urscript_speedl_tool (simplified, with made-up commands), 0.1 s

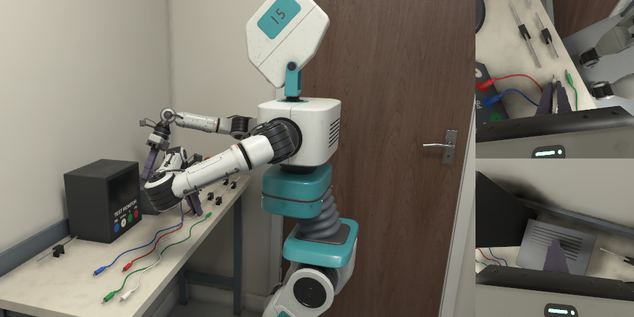R -367 444 1427, -34 89 -30, 3 33 94, 0. L -148 545 1307, 23 91 34, 83 0 -55, 10. Base. Camera 561, 0 25 97, 100 -1 0

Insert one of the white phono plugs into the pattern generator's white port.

right: speedl(in_tool([0.000, 0.000, 0.000, 0.00, 0.00, 0.00]), a=5)
right: rq_move(255)
left: speedl(in_tool([0.037, -0.003, -0.076, 0.06, 0.01, -0.08]), a=5)
left: rq_move(254)
set_base([0.000, 0.000, 0.00])
